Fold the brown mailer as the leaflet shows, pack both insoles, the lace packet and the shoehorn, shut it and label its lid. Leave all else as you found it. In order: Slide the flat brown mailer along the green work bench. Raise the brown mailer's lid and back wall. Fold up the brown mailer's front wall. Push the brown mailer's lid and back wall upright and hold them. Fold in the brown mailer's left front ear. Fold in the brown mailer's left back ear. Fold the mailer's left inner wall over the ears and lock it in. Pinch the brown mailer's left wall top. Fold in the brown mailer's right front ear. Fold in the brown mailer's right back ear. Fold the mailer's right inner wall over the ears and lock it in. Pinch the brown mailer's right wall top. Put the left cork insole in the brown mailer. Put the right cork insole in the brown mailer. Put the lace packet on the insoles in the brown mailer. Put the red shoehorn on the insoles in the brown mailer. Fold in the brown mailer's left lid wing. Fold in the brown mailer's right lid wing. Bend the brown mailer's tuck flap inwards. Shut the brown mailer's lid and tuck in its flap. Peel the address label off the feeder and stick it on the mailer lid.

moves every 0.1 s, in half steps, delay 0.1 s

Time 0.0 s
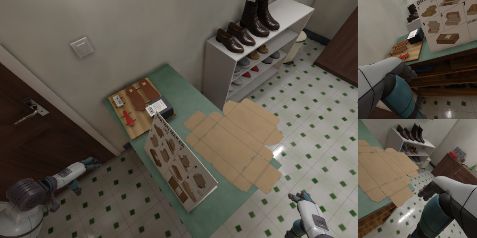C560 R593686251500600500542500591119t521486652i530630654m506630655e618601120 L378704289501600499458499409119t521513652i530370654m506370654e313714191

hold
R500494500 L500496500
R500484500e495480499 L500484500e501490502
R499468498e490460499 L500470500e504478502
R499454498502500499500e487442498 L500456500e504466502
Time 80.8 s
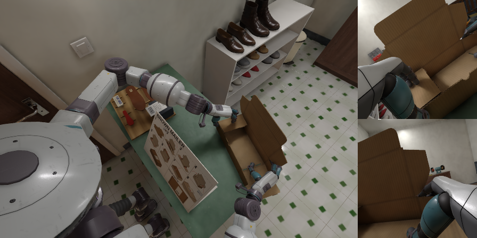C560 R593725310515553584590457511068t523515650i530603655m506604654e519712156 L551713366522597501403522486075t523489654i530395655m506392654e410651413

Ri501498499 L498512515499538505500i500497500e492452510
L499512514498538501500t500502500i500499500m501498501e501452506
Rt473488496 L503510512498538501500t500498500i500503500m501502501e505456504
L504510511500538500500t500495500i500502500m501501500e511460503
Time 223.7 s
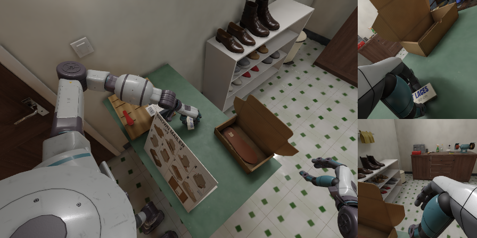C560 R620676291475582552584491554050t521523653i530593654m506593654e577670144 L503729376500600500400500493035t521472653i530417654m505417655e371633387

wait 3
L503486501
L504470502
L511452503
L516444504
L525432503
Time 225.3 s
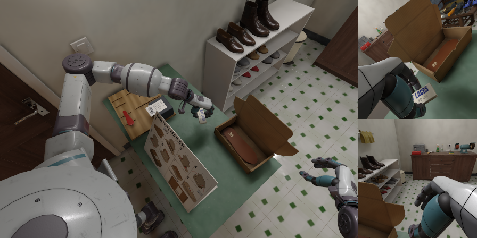C560 R620676291475582552584491554050t521523653i530593654m506593654e577670144 L521703372500600500401500487035t521472653i530417654m505417655e384627391

L572496452502486499500e592496510
L572496452502486499500e593494507
L572498452500486500500
L572498452500486500500
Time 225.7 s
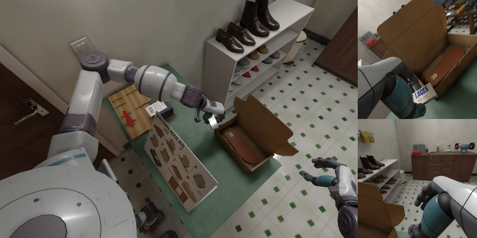C560 R620675291475582552584491554050t521523653i530593654m506593654e577670144 L536703362499600500403499477035t521472653i530417654m505417655e403626394

L572496452499486498500
L572498452501484497500e594504493
L567498455502486499500e590500491
L545496471502492499500
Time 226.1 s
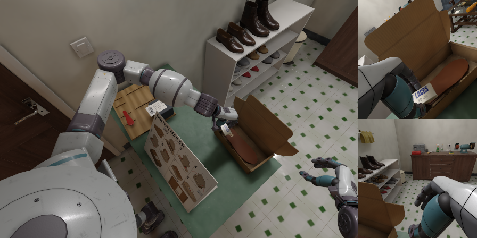C560 R620676291475582552584491554050t521523653i530593654m506593654e577670144 L550703353500600499406499466035t521472653i530417654m505417655e421627393

L519498489
Lt502486497m501505498
hold
hold
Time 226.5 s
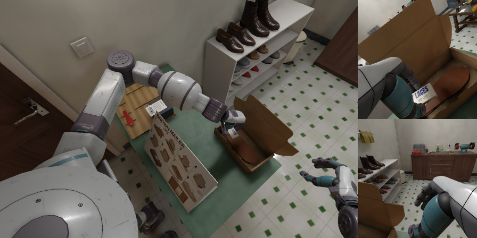C560 R620676291475582552584491554050t521523653i530593654m506593654e577670144 L556702349500600500407500463035t521472653i530417654m506417655e429627392

hold
hold
L502502499
hold
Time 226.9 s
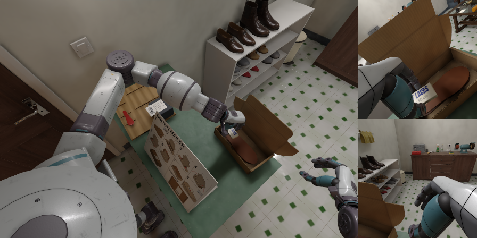C560 R620676291475582552584491554050t521523653i530593654m506593654e577670144 L556702349500600500407500463034t522472653i530417654m506417654e429627392

hold
hold
hold
L514524503
L526550508
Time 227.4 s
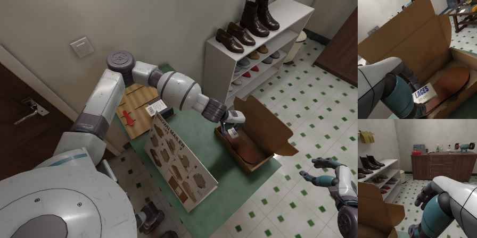C560 R620676291475582552584491554050t521523653i530593654m506593654e577670144 L557702349500600500407500463034t522472653i530417654m506417654e429627392

L528568509e531528493
L522564510
L514556508
L508554505
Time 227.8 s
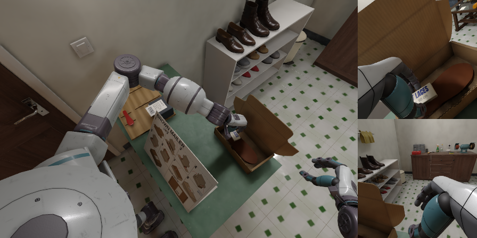C560 R620676291475582552584491554050t521523653i530593654m506593654e577670144 L562715351500600500407499463034t522472653i530417654m506417654e435632391

L505544504
L504538502
L504528502
L502518499t501489498i500507499m500504499
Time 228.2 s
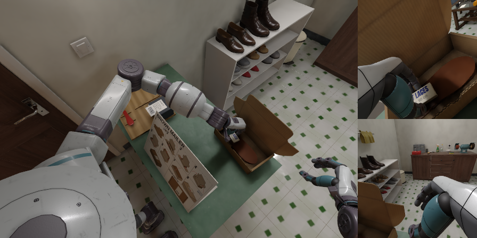C560 R620676291475582552584491554050t521523653i530593654m506593654e577670144 L563723352500600500407500463034t522472653i530417654m506417654e436638391

L500508500t500496500i500502500m500501500
Lt500501500i500500499m500499500
Li500499500
Lt500501500i500499500m500499500
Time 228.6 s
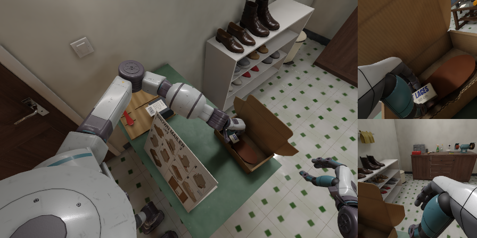C560 R620676291475582552584491554050t521523653i530593654m506593654e577670144 L563725352500600500407500463037t522474653i530416654m506416655e436640390

Li500499500m500499500
Lt500503500i500497500m500497500
Lt500506500i500491500m500492500
Lt500508500i500486500m500489500
Li500485500m500490500
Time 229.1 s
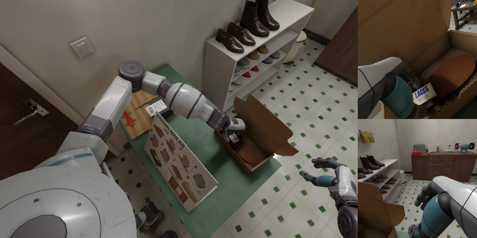C560 R620676291475582552584491554050t521523653i530593654m506593654e577670144 L563725352500600500407500463044t522477653i530412654m506412655e436640390

Lt500503500i499488500
Li500497500m500496500
Li500503500m500499500
Lt500499500i500505500
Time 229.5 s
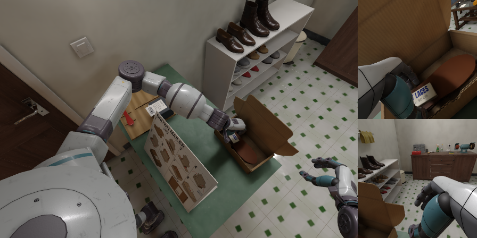C560 R620676291475582552584491554050t521523653i530593654m506593654e577670144 L563725352500600500407500463063t522483653i530397655m506402654e436640390

hold
hold
Li500501500
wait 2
L498498501
hold
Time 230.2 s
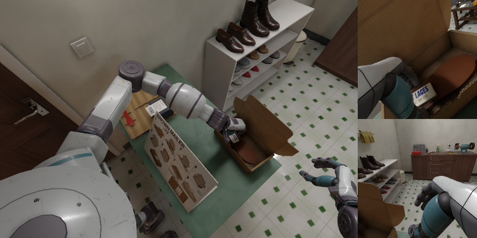C560 R620676291475582552584491554050t521523653i530593654m506593654e577670144 L563725352500600500407500463060t522482653i530402655m506402654e436640390

hold
hold
L500474500e501476502
L499446498
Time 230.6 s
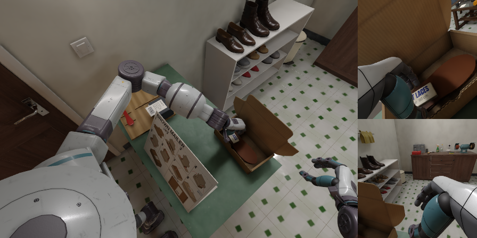C560 R620676291475582552584491554050t521523653i530593654m506593654e577670144 L563725352500600500407500463060t522482653i530402655m506402654e436640390

L498424497
L490426494
L476424487e478458506
L459424482
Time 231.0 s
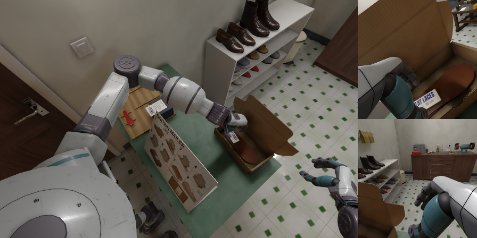C560 R620676291475582552584491554050t521523653i530593654m506593654e577670144 L561711351500600500407500463060t522482653i530402655m506402654e434633391

L438436490
L422452510
L410472533t500496500i500502500m500501500e403482509
L405486552t500499500i500501500e389486506
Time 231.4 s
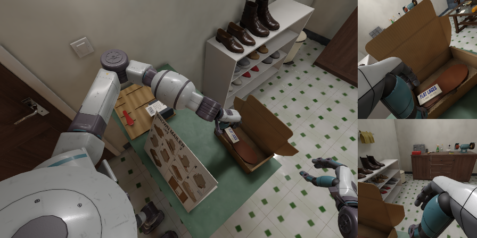C560 R620676291475582552584491554050t521523653i530593654m506593654e577670144 L549699350501600500407501463059t522482653i530402655m506402654e423627393

L401494561499498503500t500497500i500502500m500501500
L403494563t500494499i500504499m500503499
L403492560498498501500t499500500i500501500m500501500
L403492560t499501500m500501500e379500481
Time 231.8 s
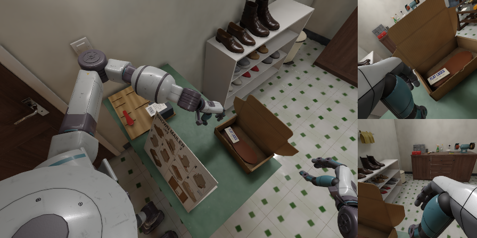C560 R620676291475582552584491554050t521523653i530593654m506593654e577670144 L529697362500600500407500462051t522477653i530406654m506404654e400625394

L402492559500498500500e382496475
L403492560501498502500i500501500m500501500
L403494560
L403494560499498503500t500499500m500501500
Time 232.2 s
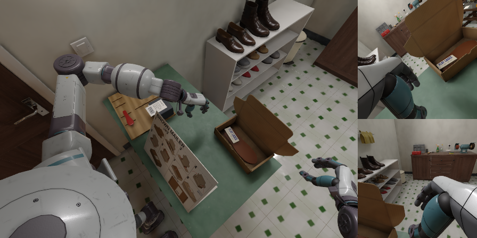C560 R620676291475582552584491554050t521523653i530593654m506593654e577670144 L510695374500600500408500461054t521479653i530405654m506405654e375625389

L403494560t500497500i500501500
L404492558500498500500t500493499i500504500m500501500
L403492556500498500500t500499500i500501500m499500500
L403494551500496500500t500497500i500503500m500502500
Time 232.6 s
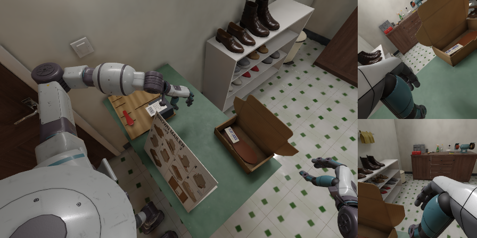C560 R620676291475582552584491554050t521523653i530593654m506593654e577670144 L490694386501600500408501460047t521474653i530408654m506406654e353628380

L401496545t500502500i500499500
L399498537499496503500t500502500e417512435
L398502528499496503500i500499500e419514432
L397502519e418516425
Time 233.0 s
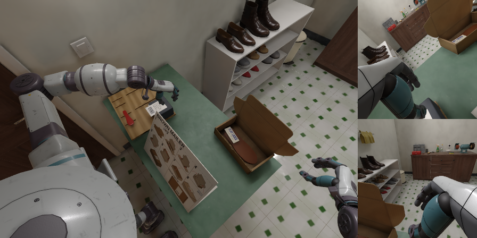C560 R620676291475582552584491554050t521523653i530593654m506593654e577670144 L470693394500600500409500458048t521476653i530407654m506407654e334629367

L397502511500496500500e422516421
L394508503498494501500e425518417
L392510495499492503500
L391512489501494502500
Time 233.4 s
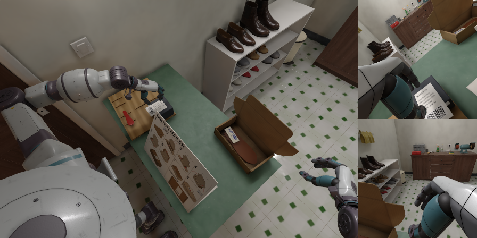C560 R620676291475582552584491554050t521523653i530593654m506593654e577670144 L449694396501600500410500455049t521477653i530407654m506407654e318633351

L391512481501494502500e430512395
L391512477500494500500e436512389
L391512477498492501500e442510388
L389512478498492501500e447502385
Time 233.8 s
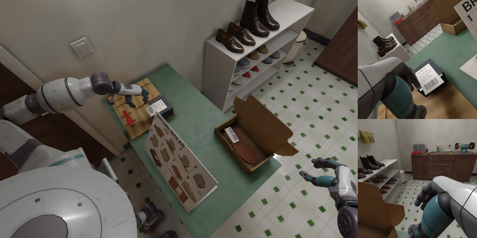C560 R620676291475582552584491554050t521523653i530593654m506593654e577670144 L427696392500600500413501451049t521477653i530407654m506407654e304635330

L389514478498492501500e457504386
L396514478498494501500e462502390
L432508484e480502431
hold
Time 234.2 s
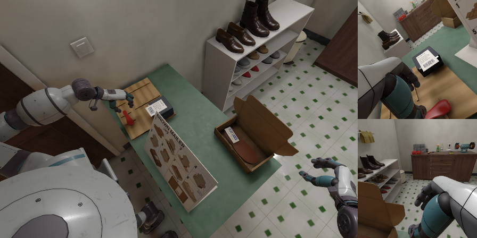C560 R620675291475582552584491554050t521523653i530593654m506593654e577671144 L406699387501600500415501447049t521477653i530407654m506407654e295637306

L498504501
hold
hold
L497536499
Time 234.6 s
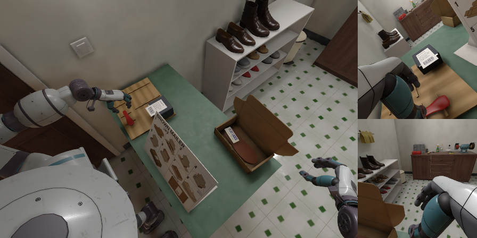C560 R620676291475582552584491554050t521523653i530593654m506593654e577670144 L405699387500600499415500447049t521477653i530407654m506407654e294636303

L496572500e500506504
L496592500e501512506
L497582502e505518509
L497568499
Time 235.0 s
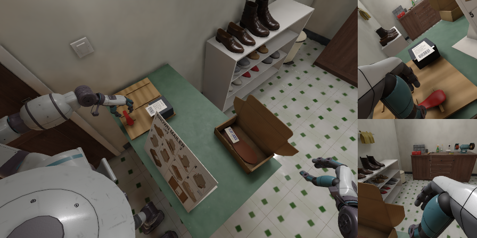C560 R620675291476582552584491554050t521523653i530593654m506593654e577669143 L404712387500600499415500447049t521477653i530407654m506407654e294637304

L499552498
L501540497
L500536500e500508504
L498522501
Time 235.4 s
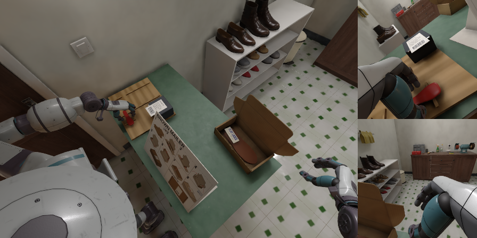C560 R620676291475582552584491554050t521523653i530593654m506593654e577670144 L404723387500600499415499447049t521477653i530407654m506407654e295639306

hold
L500500500
Lt500498500i500501500m500501500
Lm499500500
Lt500494500i500504500m500502500
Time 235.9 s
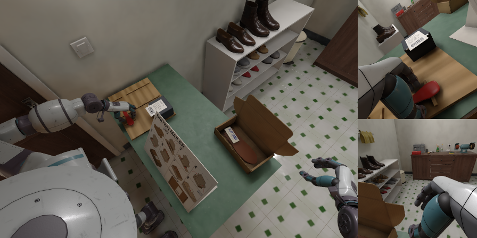C560 R620676291475582552584491554050t521523653i530593654m506593654e577670144 L404725387500600499415500447048t521476653i530408654m506408654e295640307

Lt501490498i500507499m500503499
Lt501489498i500507499m500504499
Lt501491498i500506499m500504499
Lm500503500
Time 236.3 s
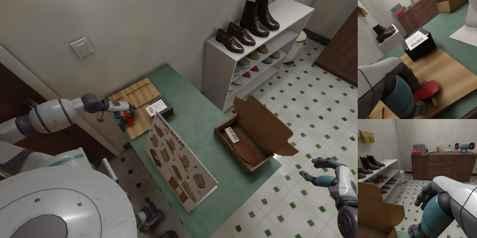C560 R620676291475582552584491554050t521523653i530593654m506593654e577670144 L404725387500600499415500447033t522466652i530414654m506411653e295640307

Lt500495499i500505499m500503500
hold
Lt500495500i500506499m500502500
Lm500502500
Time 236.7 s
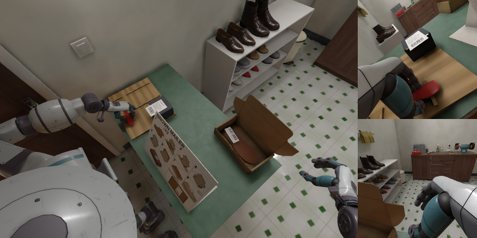C560 R620676291475582552584491554050t521523653i530593654m506593654e577670144 L404725387500600499415500447030t522465651i530415654m506415653e295640307

Lt501494499
Lt501492498i500506499m500502500
Li500507499m500502500
hold
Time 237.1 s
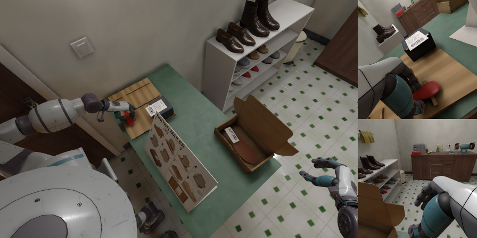C560 R620676291475582552584491554050t521523653i530593654m506593654e577670144 L404725387500600499415500447029t522465652i530415654m506416654e295640307

Lt501492499m500503500
L500486500
L500458500e496494489
L500428500t502490498i500508499m500503499e495492484
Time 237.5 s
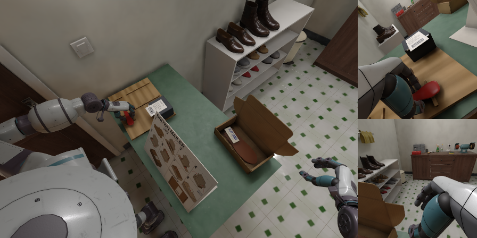C560 R620676291475582552584491554050t521523653i530593654m506593654e577670144 L404723387500600499415500447029t521465653i530416654m506416654e295640306

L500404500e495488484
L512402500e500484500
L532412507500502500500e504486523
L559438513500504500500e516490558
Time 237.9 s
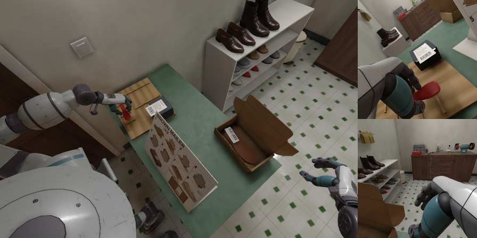C560 R620676291475582552584491554050t521523653i530593654m506593654e577670144 L405705387500600500415500447028t522465653i530416655m506417654e294637304

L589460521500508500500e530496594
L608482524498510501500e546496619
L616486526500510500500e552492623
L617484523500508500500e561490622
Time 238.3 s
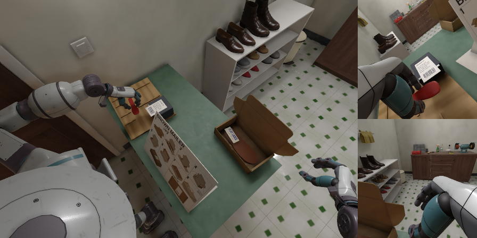C560 R620676291475582552584491554050t521523653i530593654m506593654e577670144 L423697391500600499412499452028t522465653i530416655m506417654e299636320

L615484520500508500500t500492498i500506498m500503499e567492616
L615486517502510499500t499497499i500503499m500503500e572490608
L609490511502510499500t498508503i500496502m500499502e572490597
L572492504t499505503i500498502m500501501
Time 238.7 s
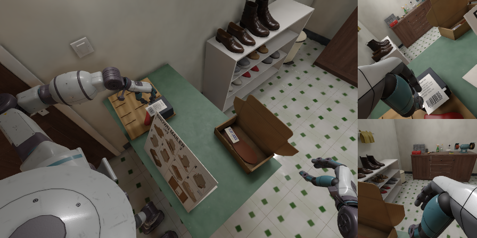C560 R620676291475582552584491554050t521523653i530593654m506593654e577670144 L446695395499600500409499458012t523455650i530424653m506421653e313634344

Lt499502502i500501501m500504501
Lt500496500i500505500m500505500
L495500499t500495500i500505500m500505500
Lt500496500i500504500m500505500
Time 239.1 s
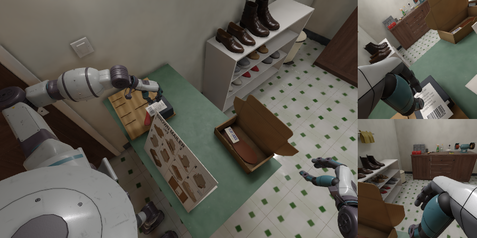C560 R620676291475582552584491554050t521523653i530593654m506593654e577670144 L452694396499600500409499459013t522458653i530425655m506424655e319633352

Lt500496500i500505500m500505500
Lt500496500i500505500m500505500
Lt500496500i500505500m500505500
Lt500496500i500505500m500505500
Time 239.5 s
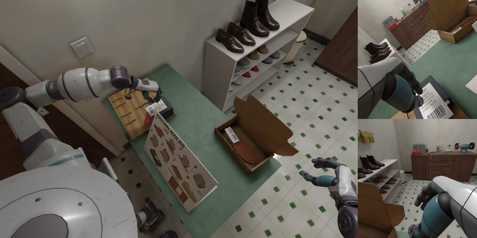C560 R620676291475582552584491554050t521523653i530593654m506593654e577670144 L452694396500600500409500459002t522453653i530431655m506430655e319633352

Li500503500m500504500
Lt499508502i500490503m500507495
Lt499525504i498470504m502516477
Lt500542502i495453501m503515455
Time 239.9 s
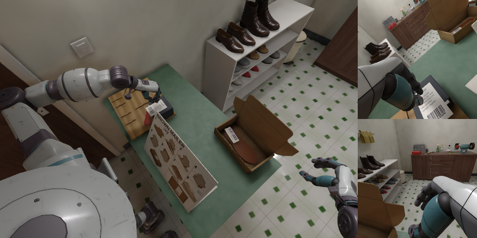C560 R620676291475582552584491554050t521523653i530593654m506593654e577670144 L452694396500600500409500459002t521455655i530427657m506439651e319633352

Lt501548498i495454496m502506453
Li494471495m500496466
Lt500522496i496484496m500495485
Li497493498m500497494
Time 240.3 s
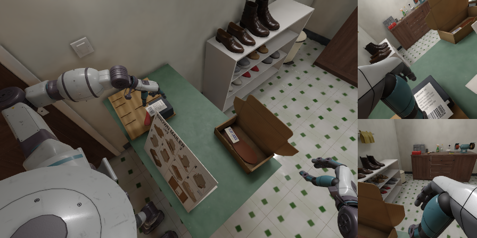C560 R620676291475582552584491554050t521523653i530593654m506593654e577670144 L452694396500600500409500459074t522506654i523375654m508448596e319633352

Lt500506498i499497499
hold
L495500496500502500500t500498501i500502501
L485502483503508501500t500495501i500504501
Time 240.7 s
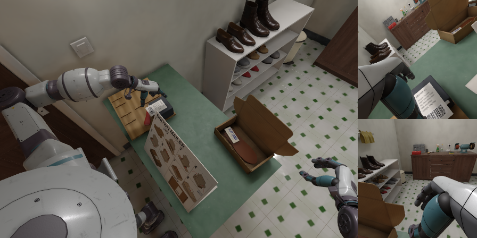C560 R620676291475582552584491554050t521523653i530593654m506593654e577670144 L452694396500600500409500459085t522514652i522371653m508446593e319633352

L474504471504514500500t500493501i500506501
L467504464505516501500i500507501
L464504463504518502500t500493501i500507501
L467504464504518502500t500492500i500506500e469508460
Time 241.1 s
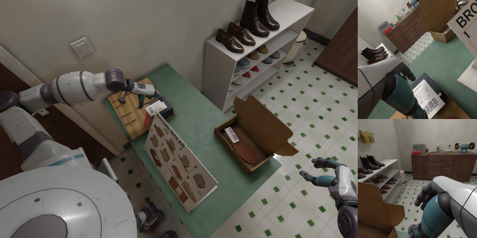C560 R620676291475582552584491554050t521523653i530593654m506593654e577670144 L447694390499600503405500468074t522507653i522379654m508446593e314633347

L467506464503518501500t500492500i500507500e473512458
L467506464503516501500
L467504464503516501500t499497499i499506500
L468504466504518502500t499494500i499505500
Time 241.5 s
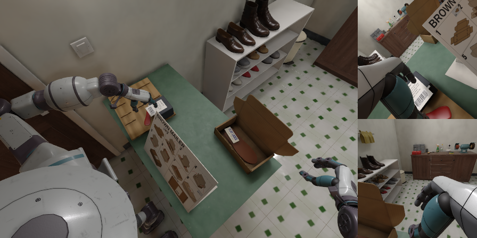C560 R620676291475582552584491554050t521523653i530593654m506593654e577670144 L440696383499600506402501479061t522498653i522387655m508446593e309634338

L469506467504518502500t500491500i500507500e476506461
L473510470504516502500t500491497i500508496
L476512472504514500500t501490491i501509491
L482516474504512500500t502491486
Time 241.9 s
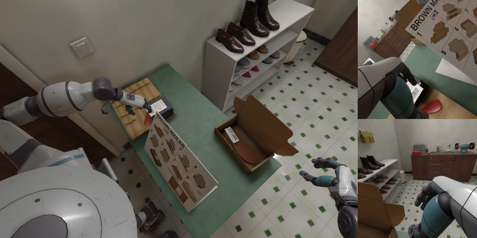C560 R620676291475582552584491554050t521523653i530593654m506593654e577670144 L434697377499600510400500491045t522487652i521398652m508446593e304635330

L487518478504510500500t500498495i501504492
L492520484504510502500t500500496i501503493
L496522486505508501500t500497494i501503493
L500526488504508500500t501497494i501501497e500506496
